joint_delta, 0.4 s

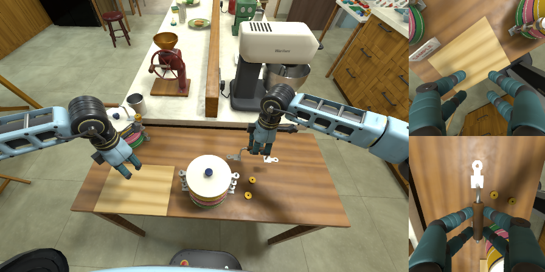R joints 75 41 -88 97 -103 84 56, 482 -159 162, 1 0 -100, -100 -1 -1, 11, tips 19 -11 130, 19 16 131, -19 15 131, -19 -12 130. L joints 82 75 -94 131 -99 83 -67, 360 257 200, 0 0 -100, -55 -83 0, 33, tips 19 25 131, 19 -25 131, -19 -25 131, -19 24 131. Torso joints 811. Base. Head 4 53. Camera 128 5 683, 60 4 -80, 6 -100 0

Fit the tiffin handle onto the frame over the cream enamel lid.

R569390544511558598609489t500529482i500458469m500459470r500539471 L500501500501500500500501t500500500i500500500m500499500r500500500 B500500500 E500500
